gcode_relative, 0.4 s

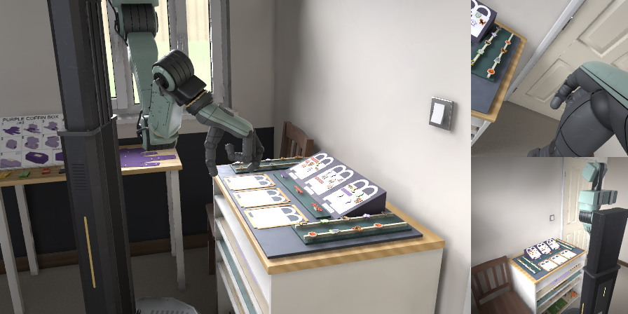R 421 -487 294, 1 -1 -100, 100 5 1, 46, tips 20 9 149, 20 94 141, 8 52 90, -14 48 80. Base. Camera 495 -1429 619, -7 95 -30, 100 7 -2

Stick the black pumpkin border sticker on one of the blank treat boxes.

G91 G1 X39.2 Y85.4 Z-12.4 A0.0 B-0.6 C2.9 S24.0
M100 (thumb) 2.6 12.3 -17.9
M100 (index) 3.2 -13.8 -5.1
